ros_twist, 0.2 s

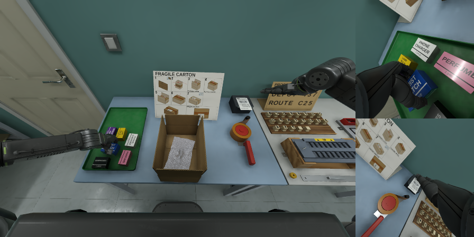R 499 -401 1143, -17 0 -98, 98 -1 -17, 24, tips 47 87 62, 22 120 81, 3 129 86, -15 119 85, -33 104 70. L 416 355 903, -18 26 -95, -95 21 24, 53, tips 13 -6 105, 18 -72 105, 4 -71 105, -11 -70 103, -24 -69 92. Base. Head 0 52. Camera 129 0 1528, 61 0 -79, 0 -100 0

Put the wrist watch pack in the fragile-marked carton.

right_twist: {linear: {x: -0.002, y: 0.001, z: 0.001}, angular: {x: 0.00, y: 0.00, z: 0.00}}
right_gripper: {position: 0.025}
right_thumb: {thumb_x: 0.000, thumb_y: 0.000, thumb_z: 0.000}
right_index: {index_x: 0.000, index_y: 0.000, index_z: 0.000}
right_middle: {middle_x: 0.000, middle_y: 0.000, middle_z: 0.000}
right_ring: {ring_x: 0.000, ring_y: 0.000, ring_z: 0.000}
right_little: {little_x: 0.000, little_y: 0.000, little_z: 0.000}
left_twist: {linear: {x: -0.020, y: -0.086, z: 0.227}, angular: {x: 0.06, y: 0.03, z: 0.09}}
left_gripper: {position: 0.038}
left_thumb: {thumb_x: -0.005, thumb_y: 0.003, thumb_z: 0.000}
left_index: {index_x: 0.000, index_y: 0.000, index_z: 0.000}
left_middle: {middle_x: 0.000, middle_y: 0.006, middle_z: -0.002}
left_ring: {ring_x: 0.000, ring_y: 0.000, ring_z: 0.000}
left_little: {little_x: 0.000, little_y: 0.000, little_z: 0.000}
cmd_vel: {linear: {x: 0.000, y: 0.000}, angular: {z: 0.00}}
head: {pan: 0.00, tilt: 0.00}
